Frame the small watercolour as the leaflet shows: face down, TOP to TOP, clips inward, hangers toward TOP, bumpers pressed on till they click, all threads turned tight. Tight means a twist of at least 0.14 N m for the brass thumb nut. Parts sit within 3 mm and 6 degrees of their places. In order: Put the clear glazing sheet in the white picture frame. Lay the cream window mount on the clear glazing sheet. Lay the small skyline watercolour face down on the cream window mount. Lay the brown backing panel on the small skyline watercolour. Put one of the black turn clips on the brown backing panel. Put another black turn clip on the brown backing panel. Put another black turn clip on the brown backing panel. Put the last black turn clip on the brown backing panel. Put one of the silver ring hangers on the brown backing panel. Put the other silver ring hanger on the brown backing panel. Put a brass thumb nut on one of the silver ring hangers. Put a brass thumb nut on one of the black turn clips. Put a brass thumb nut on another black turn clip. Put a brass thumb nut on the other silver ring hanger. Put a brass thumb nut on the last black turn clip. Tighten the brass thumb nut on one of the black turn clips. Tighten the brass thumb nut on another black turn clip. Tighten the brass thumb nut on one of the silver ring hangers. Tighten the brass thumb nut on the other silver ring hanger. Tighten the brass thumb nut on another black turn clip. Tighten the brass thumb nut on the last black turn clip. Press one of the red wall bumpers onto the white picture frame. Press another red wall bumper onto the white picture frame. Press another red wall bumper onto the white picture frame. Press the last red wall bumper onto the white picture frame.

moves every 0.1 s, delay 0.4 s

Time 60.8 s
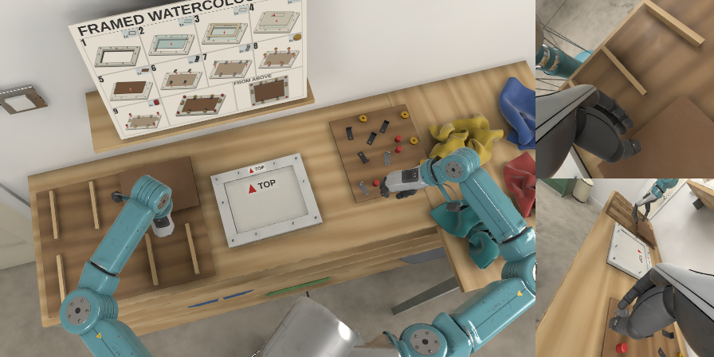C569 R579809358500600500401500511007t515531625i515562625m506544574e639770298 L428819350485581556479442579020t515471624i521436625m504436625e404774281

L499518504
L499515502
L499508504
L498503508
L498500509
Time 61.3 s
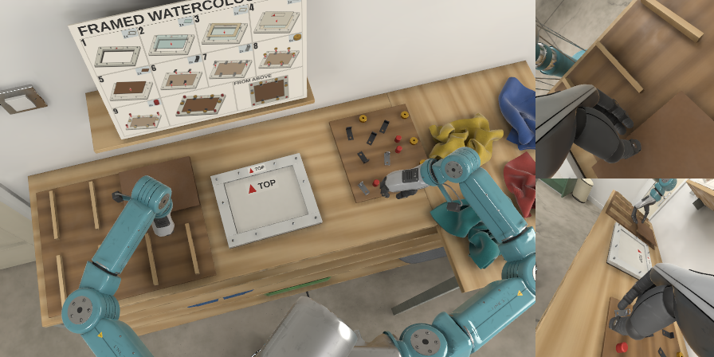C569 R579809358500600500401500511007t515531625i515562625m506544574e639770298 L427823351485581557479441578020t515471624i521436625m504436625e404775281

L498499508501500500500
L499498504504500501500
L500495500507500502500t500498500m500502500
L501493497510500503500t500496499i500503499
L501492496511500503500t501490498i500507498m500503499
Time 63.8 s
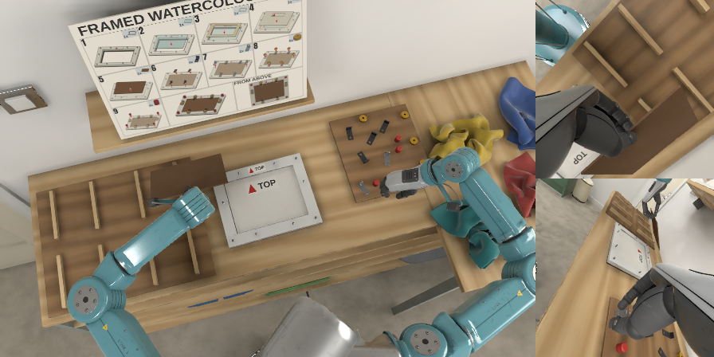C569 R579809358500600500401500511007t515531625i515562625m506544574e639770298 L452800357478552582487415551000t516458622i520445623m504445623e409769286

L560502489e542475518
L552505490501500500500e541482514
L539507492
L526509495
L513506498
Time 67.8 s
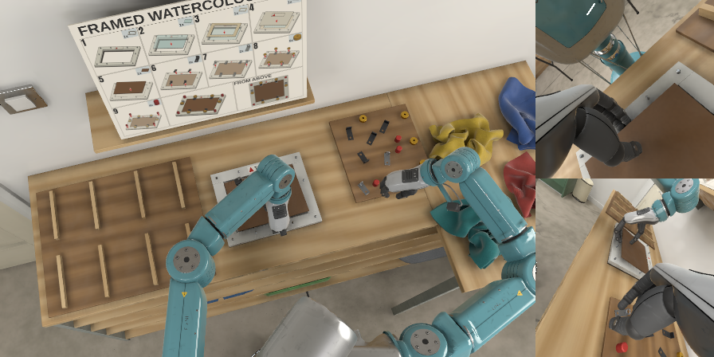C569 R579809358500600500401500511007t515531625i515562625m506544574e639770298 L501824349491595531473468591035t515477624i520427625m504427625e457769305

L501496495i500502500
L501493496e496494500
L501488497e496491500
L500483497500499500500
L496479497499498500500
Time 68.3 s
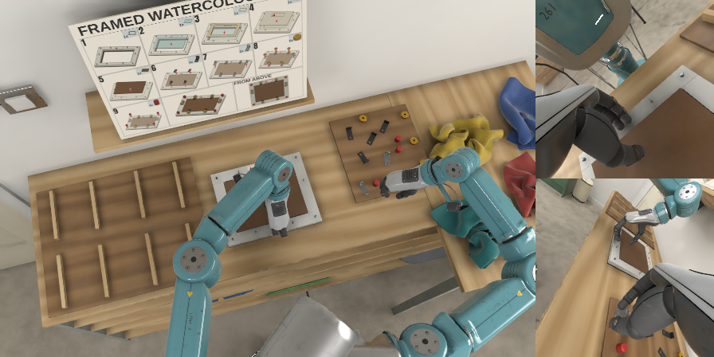C569 R579809358500600500401500511007t515531625i515562625m506544574e639770298 L501823348493597524473475593037t516479624i521427625m504427625e460769305

L488477496499494500500
L473484490498483499500
L457493485497471498500
L445499481496462497500
L441500479495458496500
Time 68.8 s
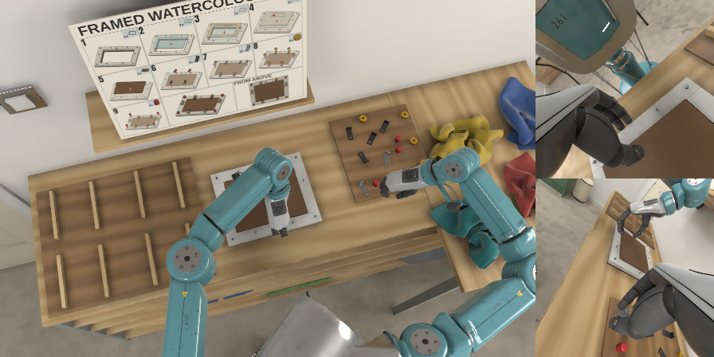C569 R579809358500600500401500511007t515531625i515562625m506544574e639770298 L500815346492597523471476592036t516479624i521428625m504428625e458765305

L439500478495457495500
L438500478496457494500e427507450
L437500477498457494500e433503441
L437500477498457494500e442503435
L438500477499457494500e452501430
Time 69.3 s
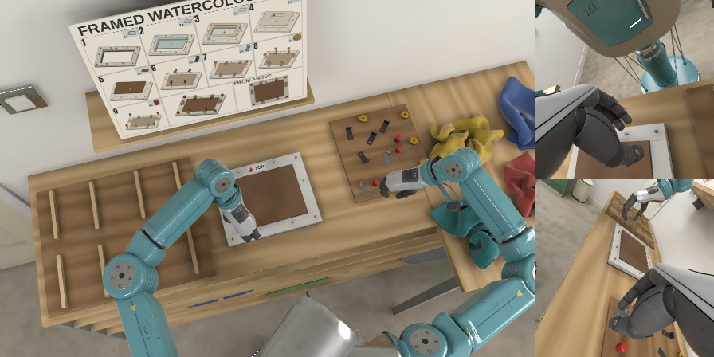C569 R579809358499600500401500511007t515531625i515562625m506544574e639770298 L475812337486598511422482560036t515479624i521428625m504428625e425768297

L439501478500458494500e461498427
L443500480501462495500
L450500482501467496500
L463500486501475497500
L475500490501483498500
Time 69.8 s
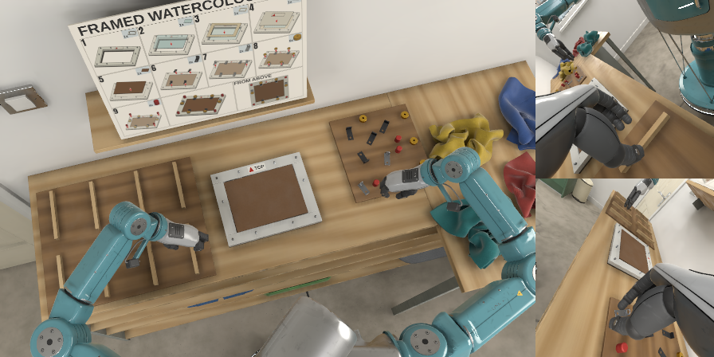C569 R579809358499600500401500511007t515531625i515562625m506544574e639770298 L443812324493600500401493487036t515479624i521428625m504428625e392771266

L487500495500491499500
hold
hold
hold
B504498500
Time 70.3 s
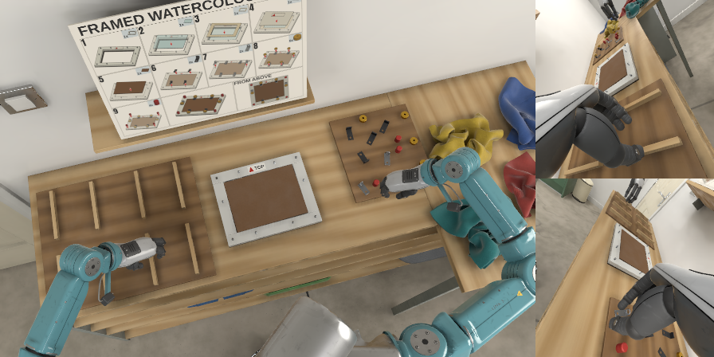C569 R579809358500600500401500511007t515531625i515562625m506544574e639770298 L423812317500600501418500443036t515479624i521428625m504428625e383768238

B514491500
B527481500
B536474500
B538472501
B533476501
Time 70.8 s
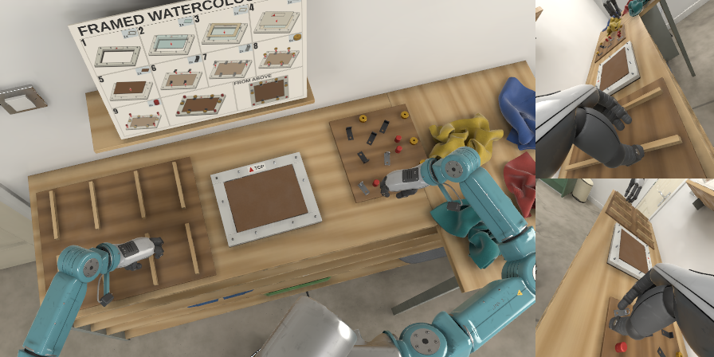C569 R580809359500600500401500511007t515531625i515562625m506544574e639770299 L422812317500600500419500442036t515479624i521428625m504428625e383768237

B521485500
hold
hold
B500500500
Lt500502501i500497501m500499501
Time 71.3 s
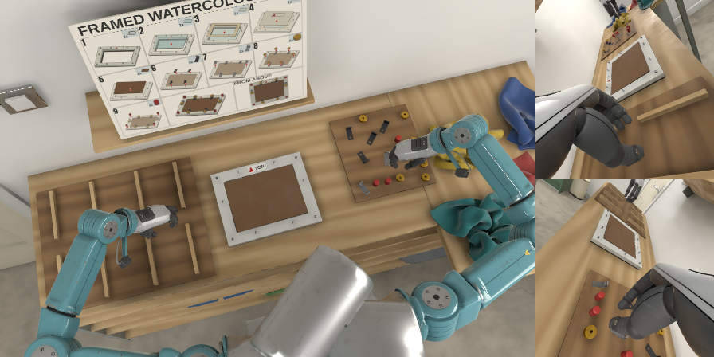C569 R588809381500600499401500511007t515531625i515562625m506544574e646770319 L431812339500600500419500442036t515479624i521428625m504428625e390768257

Lt499510501i501488502m500493501
Lt499521501i501478501m501481502
Lt500525499i502476499m502472500
Lt501523498i502480497m502474499
Lt501514497i501488497
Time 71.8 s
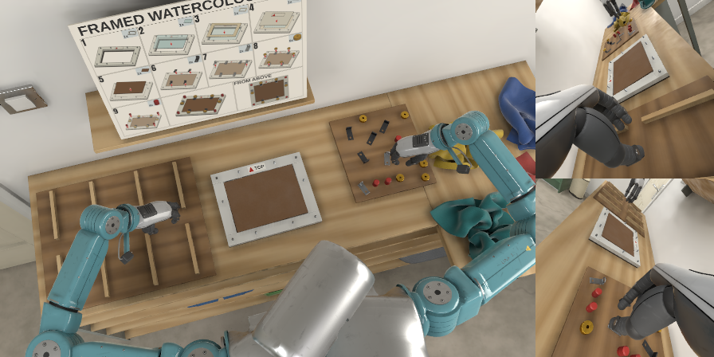C569 R588809382500600500401500511007t515531625i515562625m506544574e648770321 L431812340500600500419500442039t515480625i521426626m504427626e391768259

hold
hold
Li500499500
hold
hold
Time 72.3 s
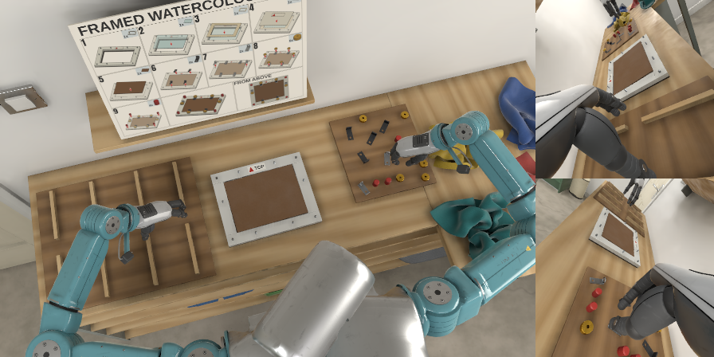C569 R588809381500600500401500511007t515531625i515562625m506544574e648770321 L431812340500600500419500442096t516510623i524396624m506394626e391768259

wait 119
R488501495500499500500t500505500i500497500 Lt499490502i500507502m500503500
R474502489500497500500t500507500i500495500 Lt499484502i500513502m500509500
R460504483500496500500 Lt500483502i500514501m500511500
R451505479500495500500t500506500i501495500 Lt500488500i500510499m500511499
R444505475500494500500t500505500i501495500 Lt500489500i500509500m500511500
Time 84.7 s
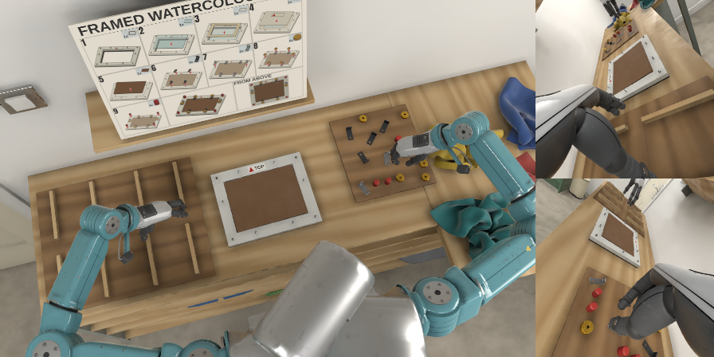C569 R588809381500600500401500511007t515531625i515562625m506544574e648770321 L431812340500600500419500442096t516512623i524394624m506394626e391768259

R440505474500494500500t500505500i501495500 Lt500488500i500511500m500512500
R439505474500494500500t500503499e474511527 Lt500487500i500512500m500512500
R440506474500493501500t501507498i501494498m500500499e469510529 Lt500490500i500510500m500512500
R440505474500493501500t501510497i501491497m500500497 Lt500491500i500512500m500512500
R440506474500494501500t500505498i500496498 Lt500491500i500512500m500512500
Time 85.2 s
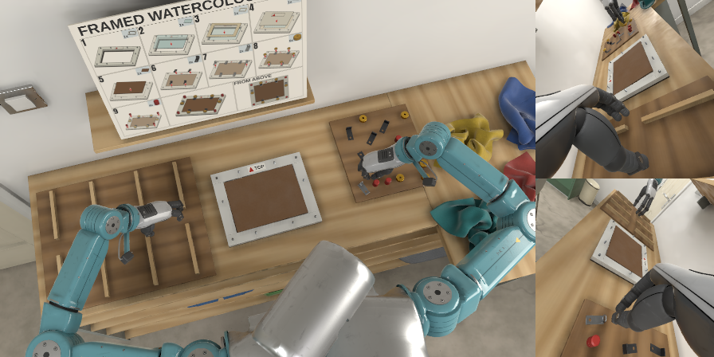C569 R564811371500600500400500502000t515540625i516555626m506544574e643774328 L431812340500600500419500442063t515490625i524413626m506410625e391768260

R440505474500494500500m500500497 Lt500490500i500513500m500512500
R440505474500494500500m500500497 Lt500489500i500512500m500512500
R440505474500494501500i501496499m500500497 Lt500495500i500507500m500512500
R440506474500494501500t501504499e444506517 Lt500495500i500505500m500505500
R440505474501494501500i501496499e441503513 Lt500498499i500503499
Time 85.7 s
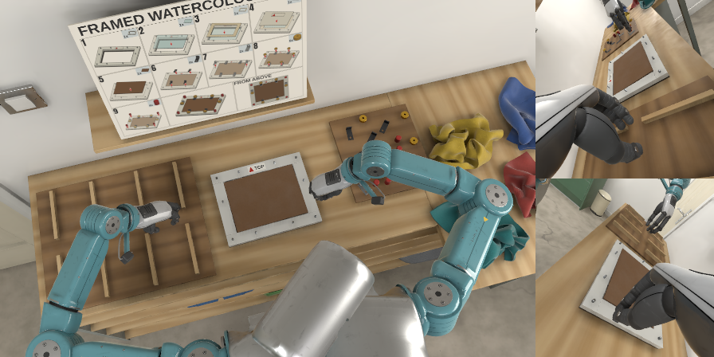C569 R531814357500600500400500490000t515542624i516553626m506544571e625780343 L431812340500600500419500442028t515474625i524432626m506429625e391768260

R441505475501494501500e440503508 Lt500493498i500504499m500501499
R446505477500494501500e445503503 Lt500498500i500500499m500502500
R454506480500495501500i500497499 Li500499500
R470510487t500503499
R485513494500499501500
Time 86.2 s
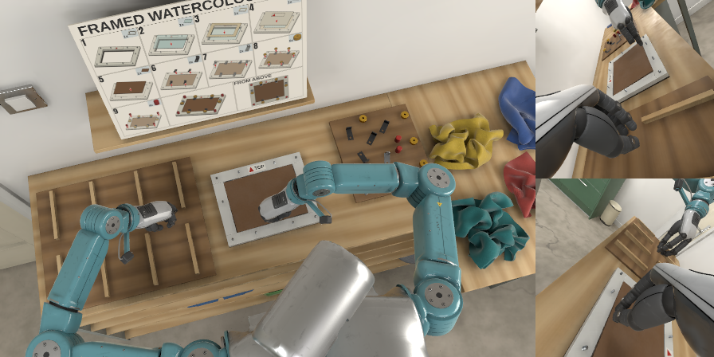C569 R499817344501600500402501479000t515542624i517553626m506544568e595784354 L431812340500600500419500442007t515465624i524443625m506440626e391768260

R495510499i501497499
hold
hold
hold
R501504502
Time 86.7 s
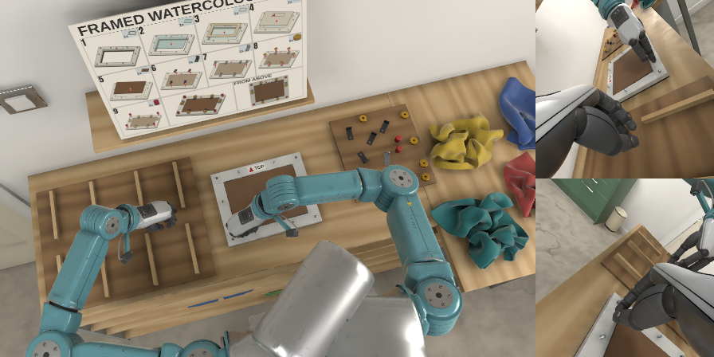C569 R482822336500600500404500473000t515542624i516554626m506544568e575787354 L431812340500600500419500442005t515463625i524443625m506443626e391768260

R501508503
R500508504
R499505505
R499503504
R499501503
R499500503
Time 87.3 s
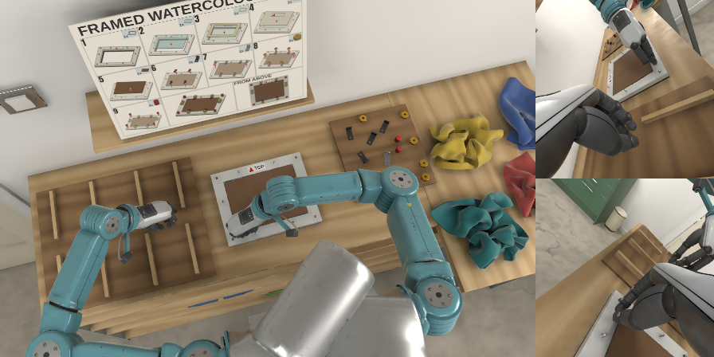C569 R482824337500600500404500473000t515542624i517554626m506544568e575788353 L431812340500600500419500442005t515463625i524443625m506443626e391768260

R499499504
R500496501
R500492498
R500486498
R500483499
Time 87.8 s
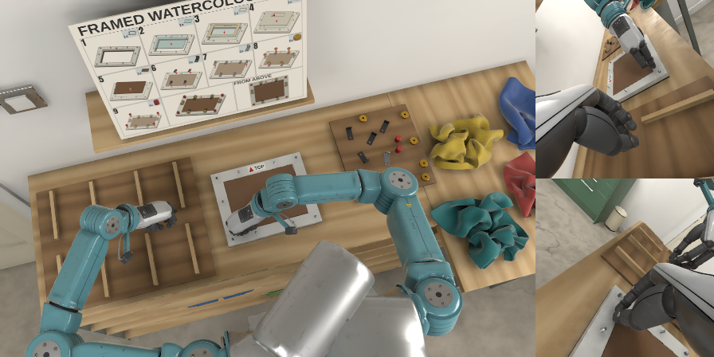C569 R482826339500600500404500473000t515542624i517554626m506544568e575789353 L431812339500600500419500442005t515463625i524443625m506443626e391768260

R501488500500499499500
R500495500
hold
hold
R511500509500507500500t500502498i500498499
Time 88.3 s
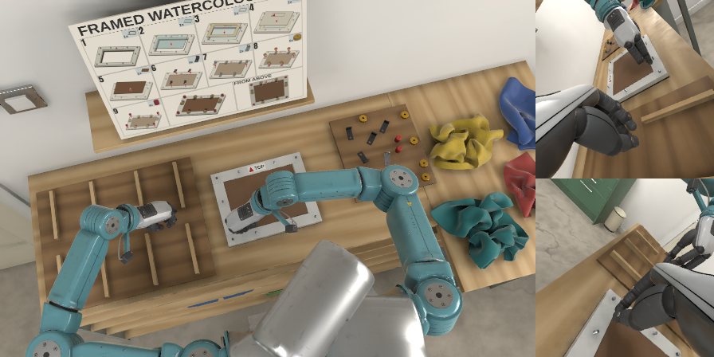C569 R482820339500600500404500473000t515542624i517554626m506544568e574786354 L431812340500600500419500442005t515463625i524443625m506443626e391768260

R523500518500515500500t501499499i500501500m500500501
R536500528500523500500t500492500i499506500m500500504
R543500535500528500500t500489500i499509500m500500506
R549500539500531500500
R551500541500533500500t500495500i499505500
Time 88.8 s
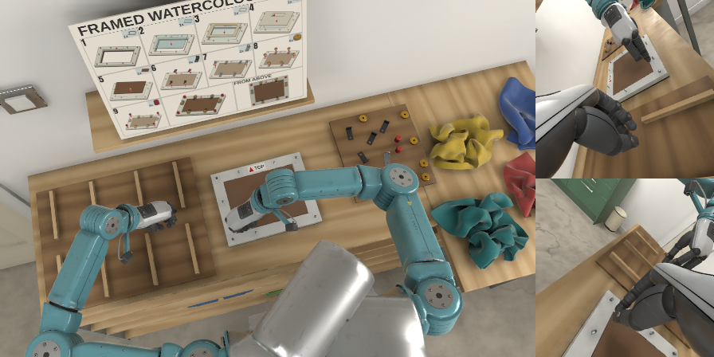C569 R483819340501600500403501476000t515542624i517554626m506544568e576785354 L431812339500600500419500442005t515463625i524443625m506443626e391768260

R552501542500534500500e548495489
R552500542500534500500e543493488
R552500542500533499500e538493487
R552500542500533499500
R552500542500534500500
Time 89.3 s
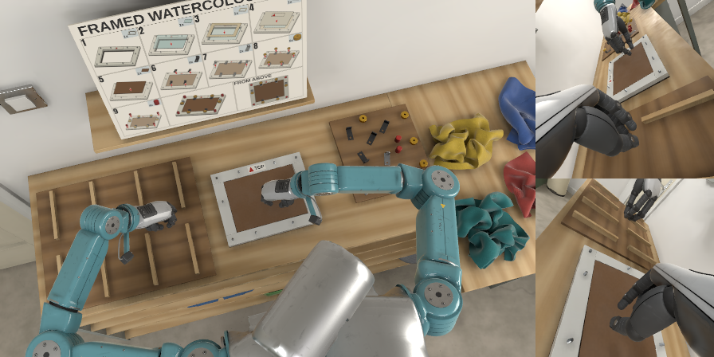C569 R506819358500600500404500526007t515531624i516562625m506544574e601786353 L431812340500600500419500442005t515463625i524443625m506443626e391768259

R552500542500534500500
R552500542501533499500
R552500542501533499500
R552500542500534500500t500501500
R552500542500534500500e505494498
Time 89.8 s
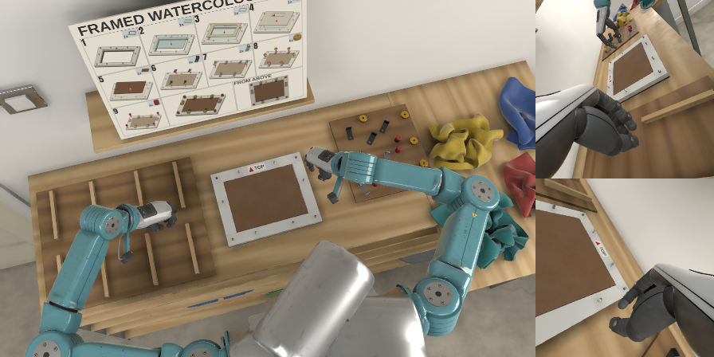C569 R534819380499600500437500578008t515531624i516563625m506544574e620783345 L431812339500600500419500442005t515463625i524443625m506443626e391768259

R551500542500533499500e501494501
R550499541501533499500e496496504
R547500538501531499500e492498506
R541501533500527499500e490498507
R527505523500518500500
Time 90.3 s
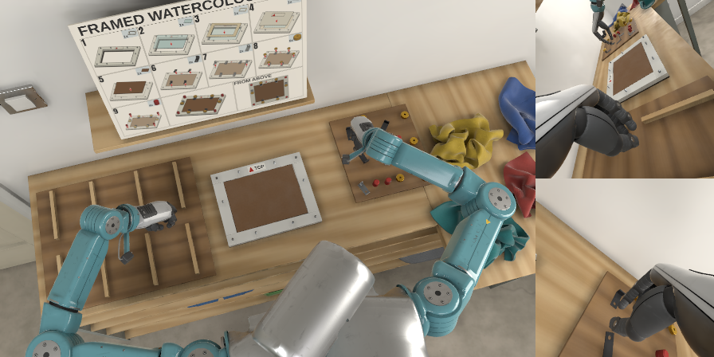C569 R562819402499600500494500600007t515531624i516563625m506544574e627781341 L431812339500600500419500442005t515463625i524443625m506443626e391768259

R514510513501509500500
R505508506501504499500
hold
R499500500
R499500499500499500500
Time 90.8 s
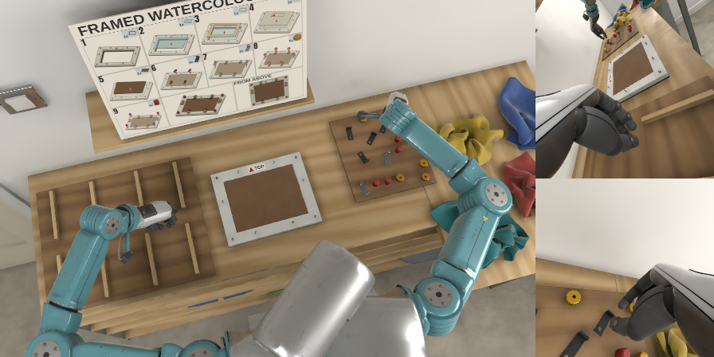C569 R585819420499600500543501590007t515532624i516563625m506544574e624779344 L431812340500600500419500442005t515463625i524443625m506443626e391768259

hold
R499501501
R498506502
R498512502499500500500
R498513501
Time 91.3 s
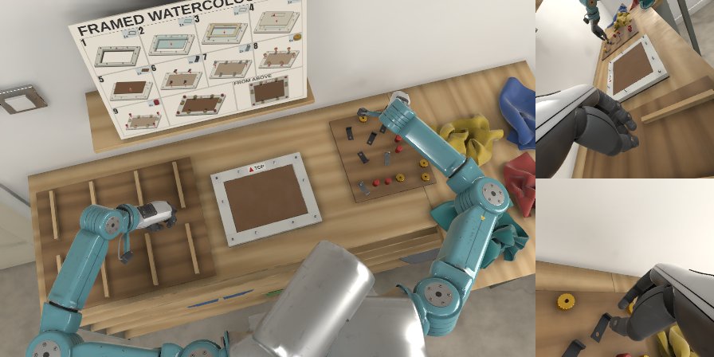C569 R586822422500600501546500589007t515532624i516563625m506544574e623780344 L431812339500600500419500442005t515463625i524443625m506443626e391768259

R499511500i500499500
R500507500t500503501i500497501
hold
Rt500504500i500495500
Rt500505500i501493500
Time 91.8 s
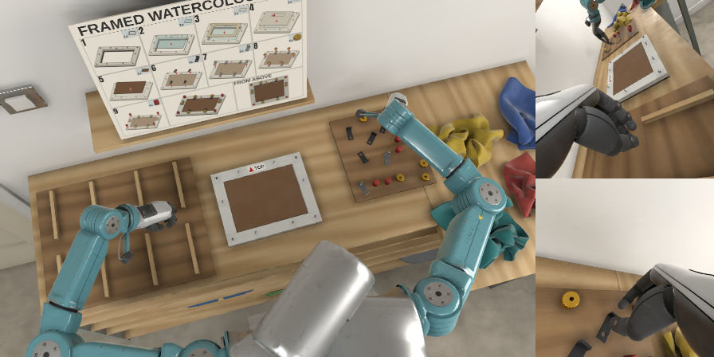C569 R585825422500600500546501589007t515532624i516563625m506544574e622782345 L431812340500600500419500442005t515463625i524443625m506443626e391768259

Rt500505500i501493500
Rt500504500i501493499
Rt500505500
Rt500502499i500496499
Rt500506498i501492498m500500498
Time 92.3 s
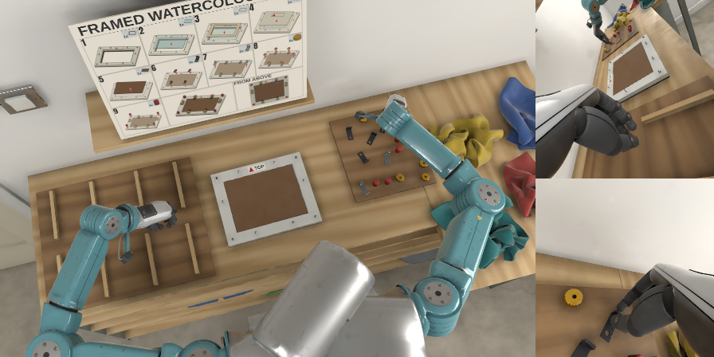C569 R585827422500600500546500589000t515536624i516558627m506544574e622782344 L431812340500600500419500442005t515463625i524443625m506443626e391768259

Rt501510496i502488496m500500497
Rt501511496i502488496m500500497
Rt501511496i502488496m500500497
Rm500500497
R500498499m500500497
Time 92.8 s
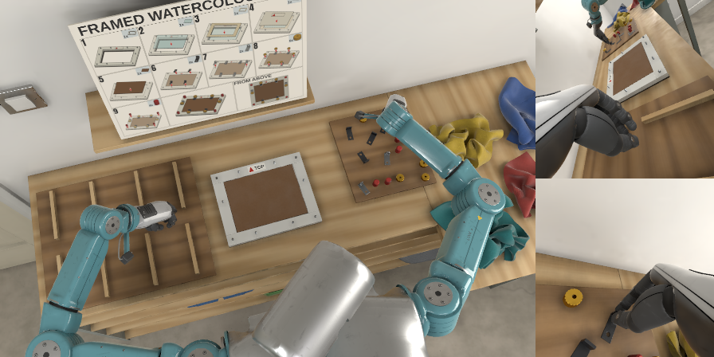C569 R585827422500600500546500589000t515539625i516553626m506544574e622782344 L431812340500600500419500442005t515463625i524443625m506443626e391768259

R498487498500499500500m500500497
R495477496
R483479487500497500500t502511496m500500497
R470487476500495500500
R458494467500493500500m500500497e496500503
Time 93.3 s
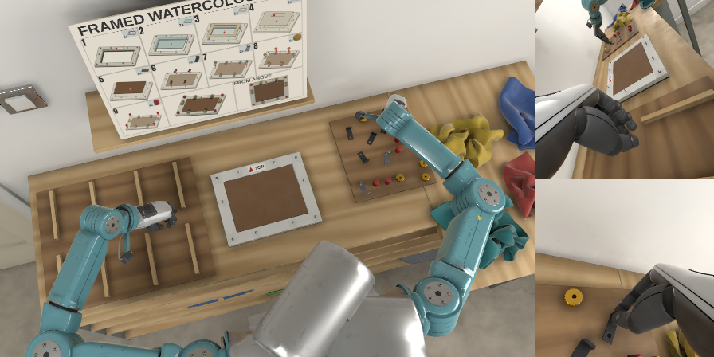C569 R585827422500600500546500589000t515539624i517551626m506544569e622782344 L431812340500600500419500442005t515463625i524443625m506443626e391768259

R452498462500491500500
R449499459499491500500
R448500458499491500500m500501499
R447500458499491500500
R447501458499490500500e471506511
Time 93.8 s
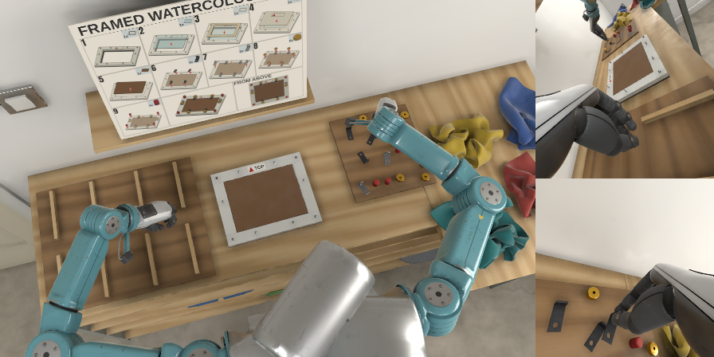C569 R574819413500600500540500592000t515538624i517551626m506544565e621781345 L431812340500600500419500442005t515463625i524443625m506443626e391768260

R448500459499490500500e467505511
R448499459499491500500e464499512
R448500458499491500500e461486514
R448500458500490500500e459473515
R448500459500490501500e456466513
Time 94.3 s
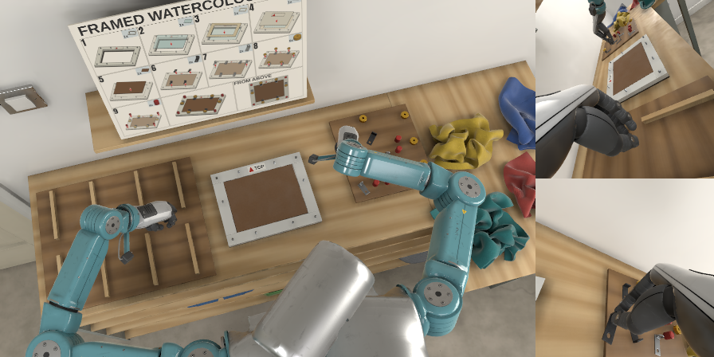C569 R546819391500600500523500597000t515538624i517551625m506545563e610784350 L431812340500600500419500442005t515463625i524443625m506443626e391768260

R448499459499491501500e450464508
R449499459499491500500e446463503
R450500459499491500500e445474497
R454500463500491500500e450490492
R459500467500492501500e458500490
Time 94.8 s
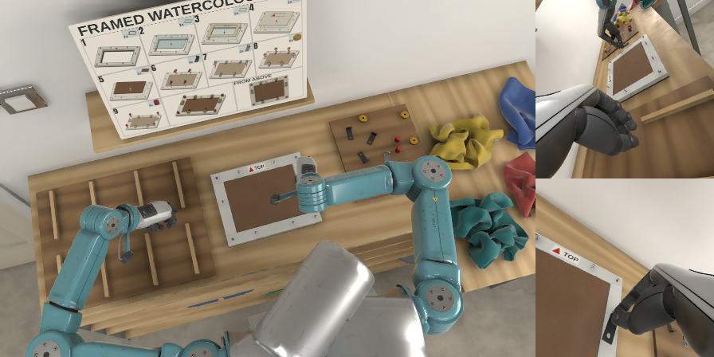C569 R518818369500600500506500600000t515538624i517551625m506545563e589776357 L431812340500600500419500442005t515463625i524443625m506443626e391768260

R470502475499494501500e469503491
R481505485
R491504494500498500500
R497501498
hold
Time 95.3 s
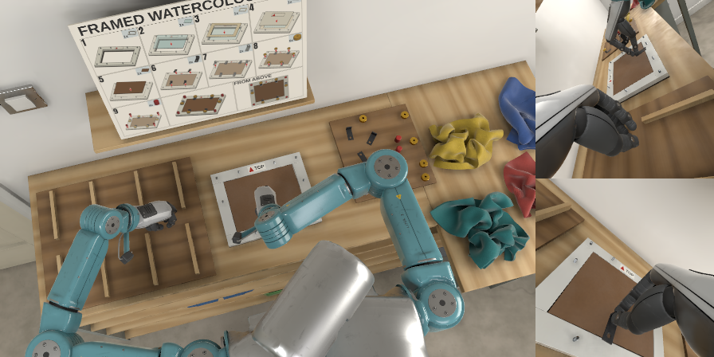C569 R493818349500600500490500600000t515538624i517551626m506545563e562765355 L431812340500600500419500442005t515463625i524443625m506443626e391768260

hold
R499502499503498500500
R497505498506495500500
R497504499
R499503500
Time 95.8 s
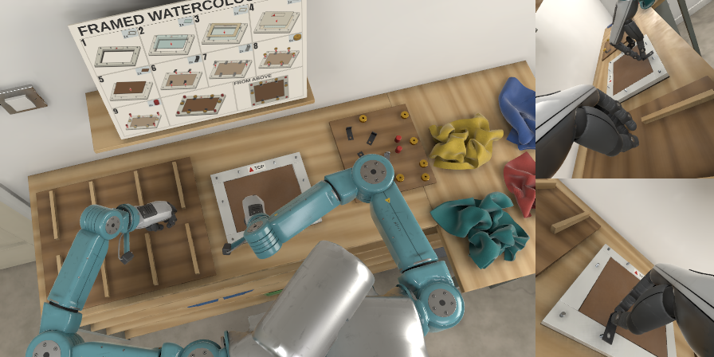C569 R488820345500600500487500599000t515538624i517551626m506545563e556766353 L431812339500600500419500442005t515463625i524443625m506443626e391768260

R501502501
R501503501
R501503501
R501503501
R501503501
